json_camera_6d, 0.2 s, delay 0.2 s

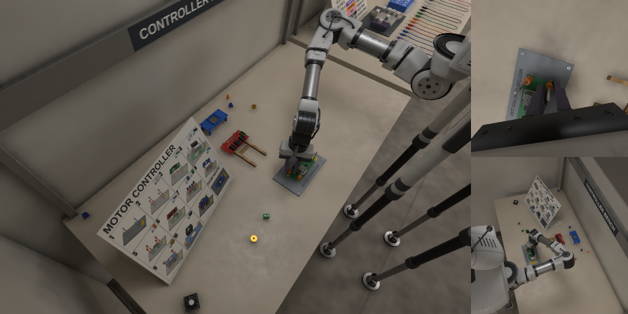R 205 45 1011, -5 68 74, -99 -15 6, 21. Base. Camera 900, 2 -56 -83
{"arm": {"position": [0.205, 0.045, 1.011], "rotation": [-0.149, 0.723, -0.675, -0.987, -0.146, 0.061], "gripper": 0.021}, "base": [0.000, 0.000, 0.000]}

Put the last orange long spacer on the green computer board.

{"arm": {"position": [0.205, 0.033, 0.994], "rotation": [-0.149, 0.723, -0.675, -0.987, -0.146, 0.061], "gripper": 0.019}, "base": [0.000, 0.000, 0.000]}
